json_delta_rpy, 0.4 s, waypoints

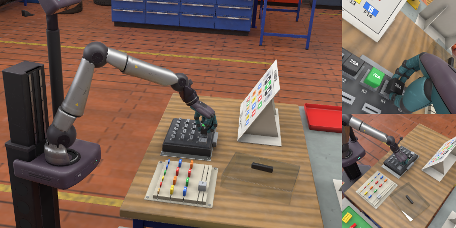R 546 333 85, 0 2 -100, 98 22 0, 22, tips 15 28 124, 24 64 125, 6 65 125, -10 43 56, -22 42 51. Base. Camera 1057 -1339 935, -34 85 -41, 92 38 3

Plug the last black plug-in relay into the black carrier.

{"arm": {"position": {"x": -2.8, "y": -1.8, "z": -23.2}, "rotation": {"roll": -0.1, "pitch": 0.1, "yaw": 0.0}, "grip": 0.07, "thumb": {"thumb_x": 3.0, "thumb_y": 28.3, "thumb_z": -10.7}, "index": {"index_x": -2.0, "index_y": -14.7, "index_z": -4.9}, "middle": {"middle_x": -0.7, "middle_y": -14.5, "middle_z": -6.0}, "ring": {"ring_x": -0.3, "ring_y": -0.1, "ring_z": 0.0}, "little": {"little_x": 0.6, "little_y": -0.4, "little_z": 0.9}}}
